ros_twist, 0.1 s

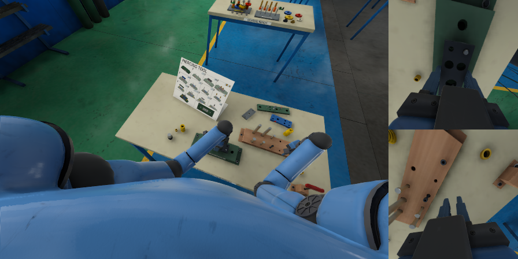R 393 -479 101, 0 0 -100, -87 -49 0, 18. L 414 -87 60, -1 0 -100, -98 20 1, 56. Base. Camera 94 10 831, 46 8 -88, 16 -99 0

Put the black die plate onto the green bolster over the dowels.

right_twist: {linear: {x: 0.000, y: 0.000, z: 0.000}, angular: {x: 0.00, y: 0.00, z: 0.00}}
right_gripper: {position: 0.018}
left_twist: {linear: {x: -0.001, y: 0.000, z: -0.052}, angular: {x: 0.00, y: 0.00, z: 0.00}}
left_gripper: {position: 0.045}
cmd_vel: {linear: {x: 0.000, y: 0.000}, angular: {z: 0.00}}
